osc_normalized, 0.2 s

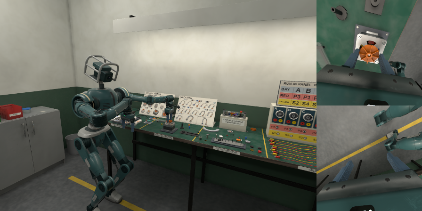R 319 -41 127, 2 0 -100, -97 26 -2, 100. L 484 376 103, 2 1 -100, -2 -100 -1, 57. Base. Camera 1085 -1036 611, -44 87 -23, 89 46 2

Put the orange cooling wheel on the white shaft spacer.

[0.000, 0.000, 0.000, 0.000, 0.000, 0.000, -0.81, -0.002, 0.005, -0.057, 0.000, 0.000, 0.000, 0.16, 0.000, 0.000, 0.000]
